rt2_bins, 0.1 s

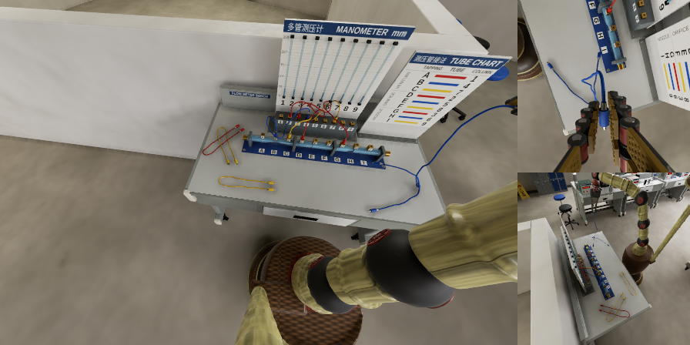R 443 -405 474, 21 7 -98, 94 -28 18, 12. Base. Camera 41 193 751, 49 5 -87, 10 -100 0

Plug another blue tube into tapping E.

0 129 131 149 126 117 128 255 128 128 128
